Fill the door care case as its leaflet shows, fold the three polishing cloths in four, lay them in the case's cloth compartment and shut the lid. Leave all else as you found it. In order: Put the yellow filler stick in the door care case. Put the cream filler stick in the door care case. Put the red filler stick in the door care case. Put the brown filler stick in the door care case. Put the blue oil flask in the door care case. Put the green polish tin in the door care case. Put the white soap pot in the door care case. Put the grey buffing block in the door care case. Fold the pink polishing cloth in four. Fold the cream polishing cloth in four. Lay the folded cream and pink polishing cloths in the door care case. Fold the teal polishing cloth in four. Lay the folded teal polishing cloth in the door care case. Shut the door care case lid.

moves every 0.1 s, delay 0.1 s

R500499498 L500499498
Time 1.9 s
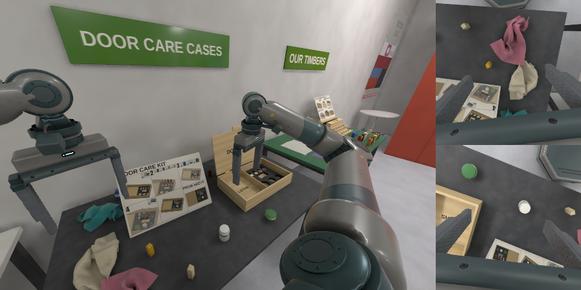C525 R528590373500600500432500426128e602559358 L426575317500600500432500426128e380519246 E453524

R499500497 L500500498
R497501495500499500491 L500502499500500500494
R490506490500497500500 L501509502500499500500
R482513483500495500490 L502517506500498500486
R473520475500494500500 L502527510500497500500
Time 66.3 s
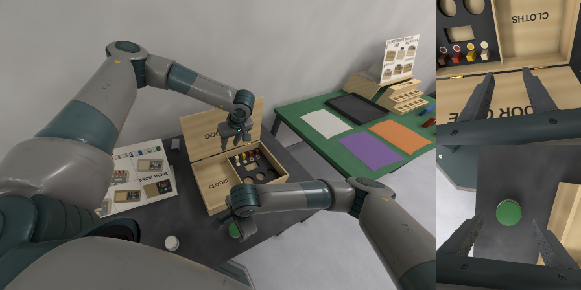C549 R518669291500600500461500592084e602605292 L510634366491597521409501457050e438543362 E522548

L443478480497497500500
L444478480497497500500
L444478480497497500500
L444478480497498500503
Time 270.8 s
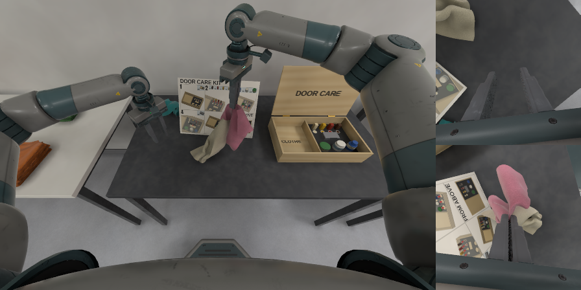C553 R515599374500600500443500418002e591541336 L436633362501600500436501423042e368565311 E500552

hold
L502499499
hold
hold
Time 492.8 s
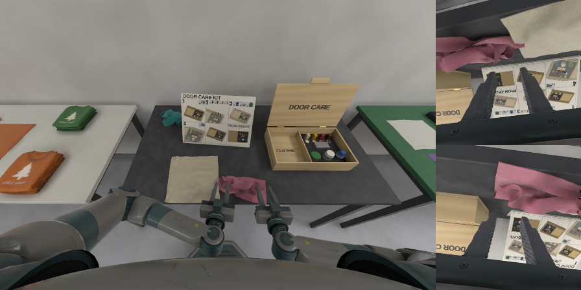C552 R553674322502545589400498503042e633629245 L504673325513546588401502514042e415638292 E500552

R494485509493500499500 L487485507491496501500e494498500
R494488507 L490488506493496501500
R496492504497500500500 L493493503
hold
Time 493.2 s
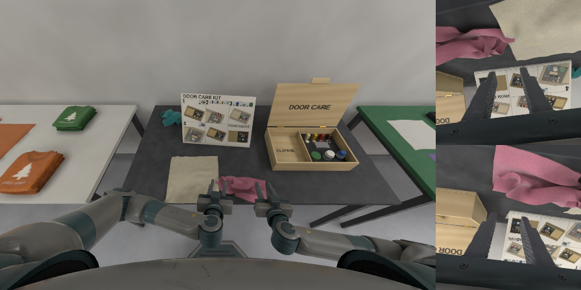C552 R552669324502552586400499503042e633628249 L500668327508555583400502509042e413638291 E500552

R499498500499500500500
L499498499500500500500
hold
hold
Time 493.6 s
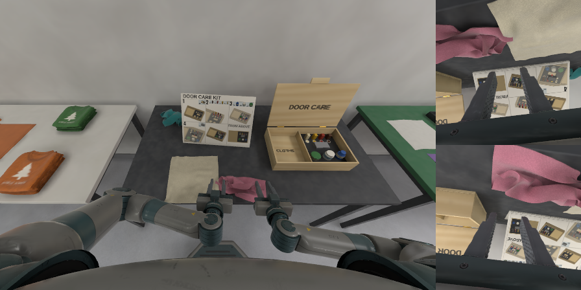C552 R551669325502553585400498503042e633628250 L500668327508556583400502508042e413638291 E500552

R499499500500499499500 L499499500499501500500
R499499501498497499500 L500499501498502501500
R500498503495494498500 L500498503495505502500
R501497505491490497500 L501498505492508504500
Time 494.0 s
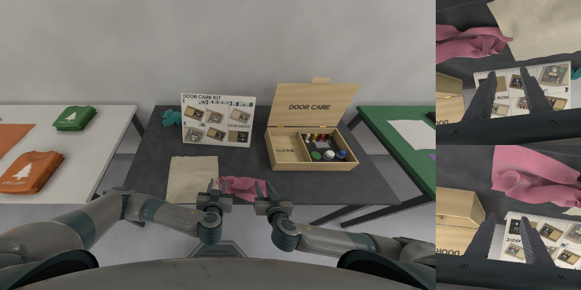C552 R551669325501554584400499501042e633628251 L500668327509557582400501510042e413638292 E500552

R502496507488487496500 L502498506489512505500
R502495509486484496497 L503497507487514505497e485476525
R502495509485483495500 L502496507485515505500
R502494508485483495500 L502495507485515505500
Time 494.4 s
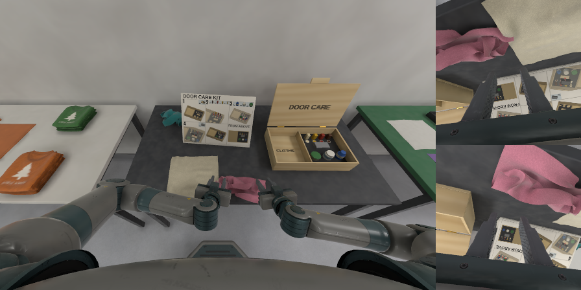C552 R552668328491565575401503485039e639620257 L501667330515568572403498523039e409633297 E500552

R502494507485483495500 L502495506485515506500
R502494507485483495500 L501495506485515506500
R503494507485483495500 L501495506485515506500
R503494507484484495497 L501495506485515505497e490466526
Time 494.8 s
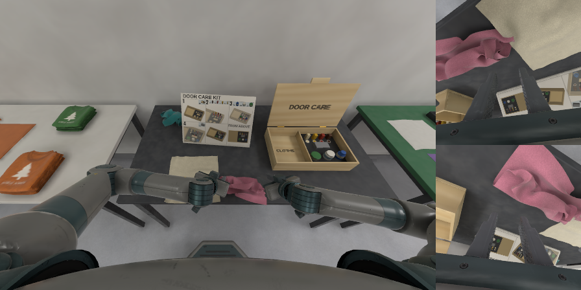C552 R553666331482578560406505465039e645607266 L502666332521580556409496540039e405623306 E500552

R504494507485484495500 L501495505486516505500e493466525
R503494506485483495500e504468527 L501495504487516506500e495468523
R502495504487482495500e501473525 L502497503489517507500
R501497502489482494500e498479524 L503498501491518507500
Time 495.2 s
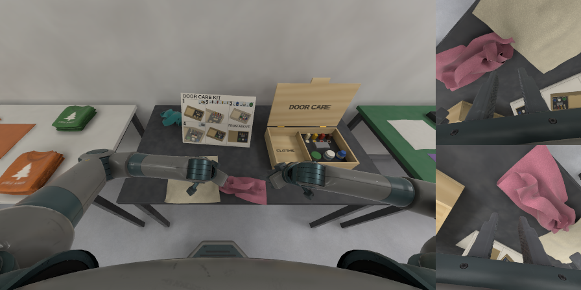C553 R554665333477588541415503447036e648596275 L502665334524589538418498557036e402612314 E500552

R499499499492481492500 L503500500493519508500
R498501498494480491500 L503501499495519508497
R498501497495480491500 L503501498495519508500
R498502497495480491497 L503502499496520508500
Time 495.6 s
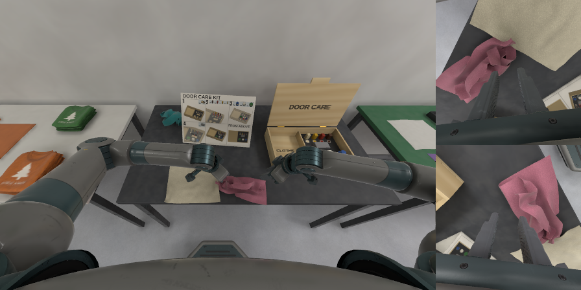C553 R554665333477593527430504429036e647590282 L504665334522594525433496574033e404604320 E500552

R498502497495480491500 L503502499496520508500
R498502497495479491500 L503502499496520508500
R499502497495479491500 L503501499496519509500
R499502497495479491500 L503501498495520509500
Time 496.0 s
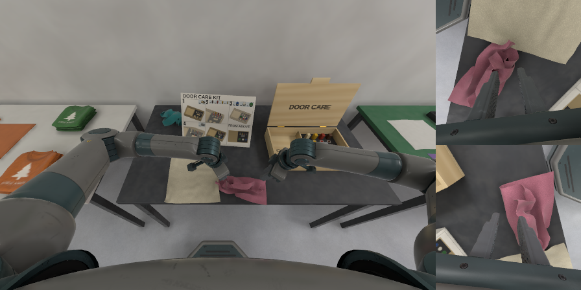C553 R554666333482597517450506414033e644589288 L505666334518597516452495588033e408599325 E500552

R499501498495480491500 L502501499495520509500
R499501498495480491497 L502501499495520508497
R499501498496480491497 L502502499496519508500
R499501498496479491500 L502501499496519508500
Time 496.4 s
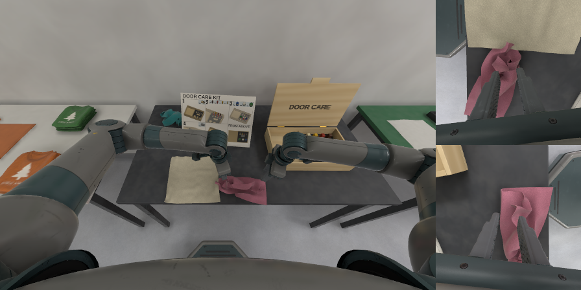C553 R554667332489599508472504404030e640587295 L506667334510599507475496597030e414594329 E500552

R499501498496480491500 L502501500496518508500e521486510
R500501498496483492500 L501500500497516507500
R499500498497487494500 L500500500498512505500
R499500498498492496500 L500500499499508503500
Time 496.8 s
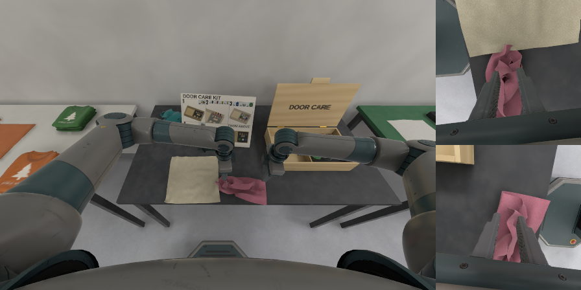C553 R554668332498600501495501400030e635587302 L507668334502600501495499600030e421590332 E500552

hold
R499499499
L499499499500500500500
hold
hold
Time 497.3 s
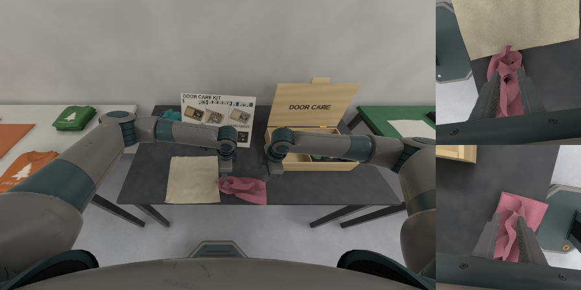C553 R554668332500600500500500400030e633586304 L507668334500600500500500600030e423589333 E500552

R499501499 L500501499
R498505498500500500509 L500504498500500500508
R497513496 L502512496
R497522494500500500508 L503520495500500500507
R496529493e494514499 L504527494
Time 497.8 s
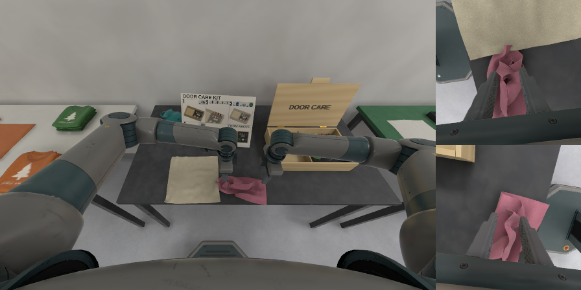C553 R554671331500600500500500400047e632587304 L508670334500600500500500600045e424590333 E500552

R496533493e493515499 L504529494
R496532494 L503528496
R497529496 L501525497
R498524497 L500521498
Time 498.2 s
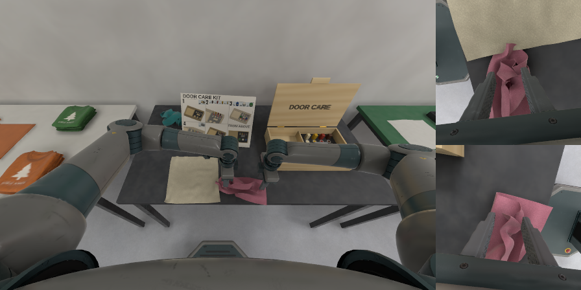C553 R553682329500600500500500400047e630592303 L509680332500600500500500600045e426595331 E500552

R499519498 L500517498
R499514498 L500512499
R499508499 L499507499
hold
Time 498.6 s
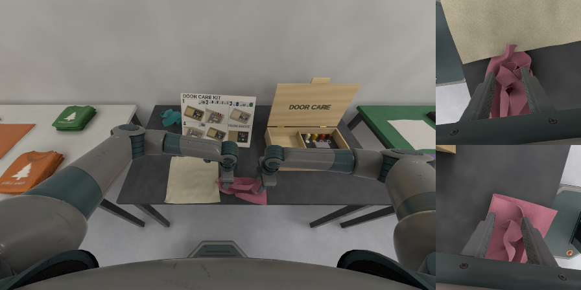C553 R552688329500600500500500400047e629596302 L509686332500600500500500600045e427599329 E500552

hold
hold
hold
hold
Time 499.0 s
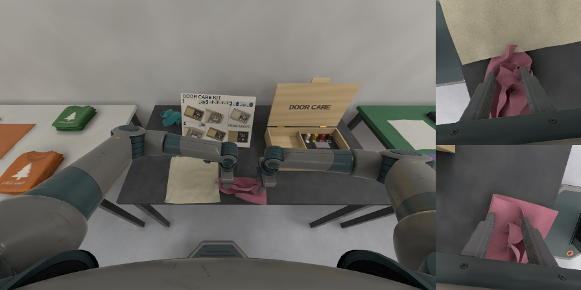C553 R552689329500600500500500400047e629597302 L509686332500600500500500600045e427600329 E500552

hold
hold
R495500499501500499497 L501499499500500499497
R492500498501500499490 L502499498500500499490
R492499497 L502498497
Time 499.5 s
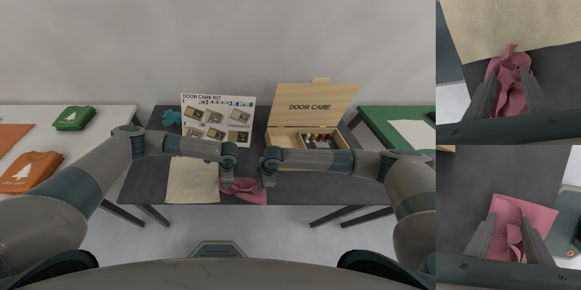C553 R552689329500600500500500400037e629597302 L510686332500600500500500600035e427600329 E500552

R496498497500500500490 L501496496500500500490
R498498497500500500490 L500495495
R499498497500500500487 L499495495500500500490
R500498497 L499495495
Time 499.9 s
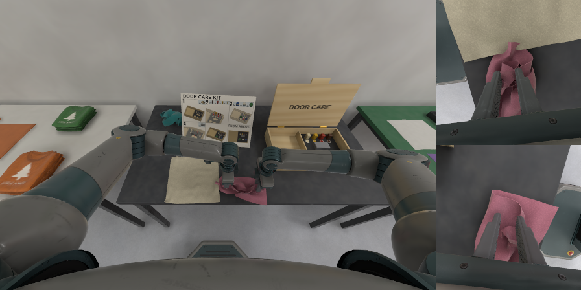C553 R550689328500600500500500400026e627598303 L510685331500600500500500600015e427600329 E500552

R500497497500500500486 L498496495500499500493
R500498497 L498496495500500500493
R499498497 L498497496500500500495
L499498497
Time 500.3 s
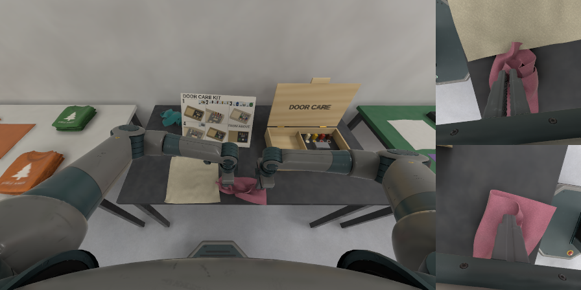C553 R551688328500600500500500400000e628597302 L510684329500600500500500600005e427599329 E500552

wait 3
L499499499
hold
hold
R501495499500500500510
R502490500500500500520
R504482500
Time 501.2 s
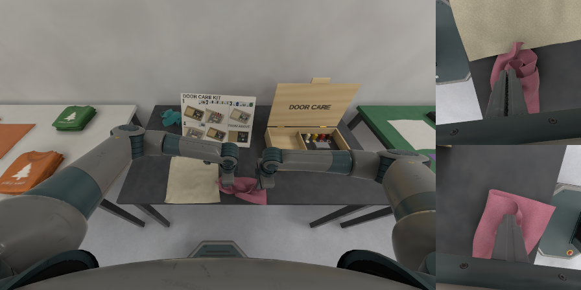C553 R551688327500600500500500400000e628597302 L510684329500600500500500600002e427599329 E500552

R506477500500500500513
R508475501
R510475501500500500507
R510479501
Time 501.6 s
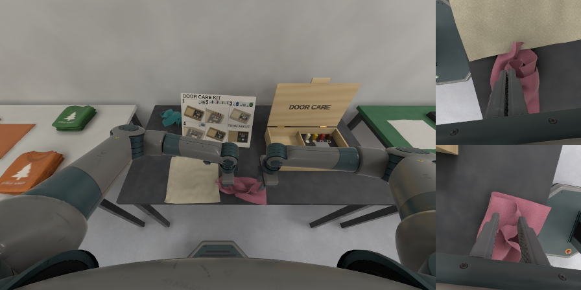C553 R553682328500600500500500400033e631594302 L510684329500600500500500600002e427599329 E500552

R508483500
R505490499
hold
R500497499
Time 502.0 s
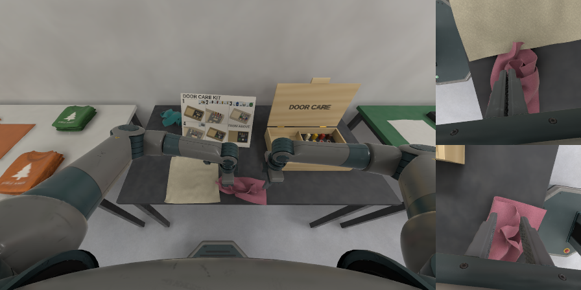C553 R556676328500600501500501400040e634590301 L510684329500600500500500600002e426599329 E500552

hold
hold
hold
R499500499500499500500
R498500500500497500500
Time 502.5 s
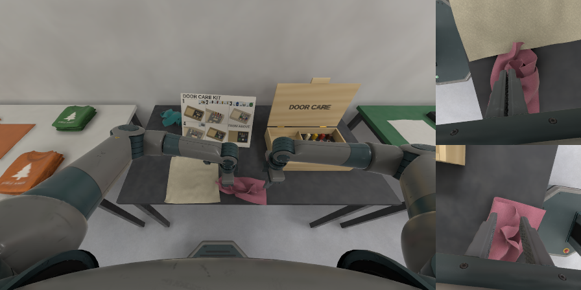C553 R556675328500600500500500400040e634589301 L510684329500600500500500600002e426599329 E500552

R497500500500492500500
R496501500500487500500
R494502500500483500500
R493502501500480500500
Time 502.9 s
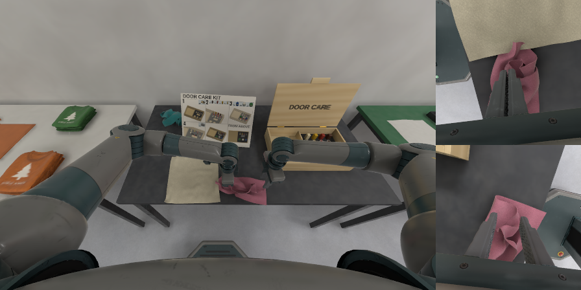C553 R555676328500600500510500401040e634589301 L510684329500600500500500600002e427599329 E500552

R493502501500478500500
R493502501500478500500
R493502500500478500500e493495510
R493502501500478500500
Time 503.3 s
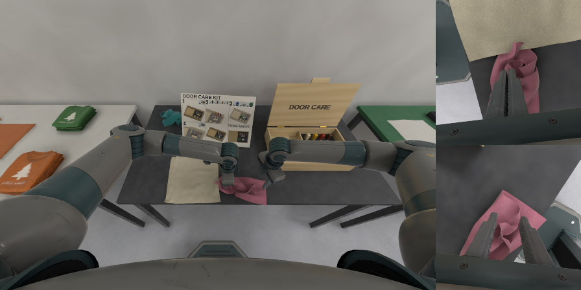C553 R553677329500600500535500406040e632589304 L510684329500600500500500600002e427599329 E500552

R493502501500477500500
R493502501500477500497
R493502501500478500500
R493502501500478500500
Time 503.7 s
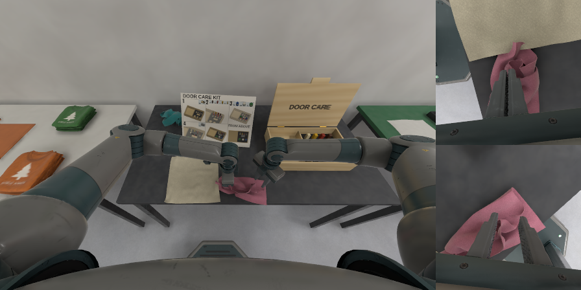C553 R551678330500600500559500419037e630587307 L510684329500600500500500600002e427599329 E500552

R493502501500478500500
R493502500500478500500
R494502501501478500500
R493502501501478500500
